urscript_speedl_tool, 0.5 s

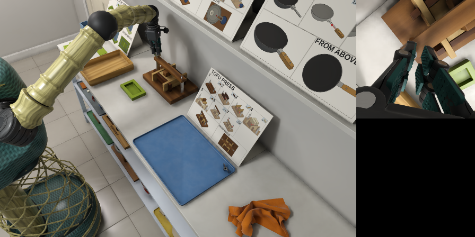R -132 1000 1474, 8 100 -2, -28 0 -96, 12. Base. Camera 1187, 0 73 68, 100 1 0

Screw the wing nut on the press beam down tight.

speedl(in_tool([0.008, 0.046, -0.008, 0.00, 0.73, 0.00]), a=5)
rq_move(255)
set_base([0.000, 0.000, 0.000])
